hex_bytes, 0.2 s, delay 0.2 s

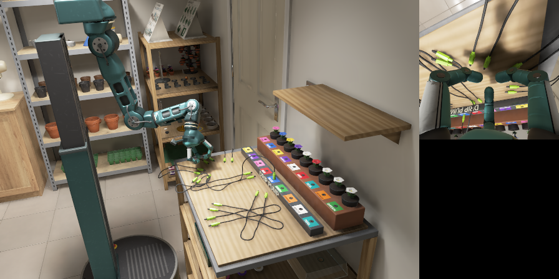R -78 742 1355, 26 97 0, 55 -15 82, 26, tips 0 -22 136, 18 11 136, -19 11 137. Base. Camera 808, -2 43 90, 100 5 0

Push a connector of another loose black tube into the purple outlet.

86B7DF8B6869877884D2A800800800800800800800800800800800800
